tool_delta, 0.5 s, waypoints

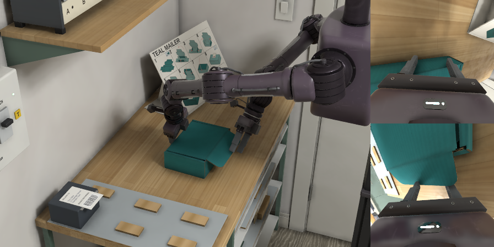R 175 1153 1684, -41 83 -38, 44 55 71, 65. L -35 1142 1763, 9 89 44, 42 -43 80, 75. Base. Camera 1199, 0 53 85, 100 1 0

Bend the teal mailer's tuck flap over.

R539472469499501501499 L498500501500501500499 B500500500
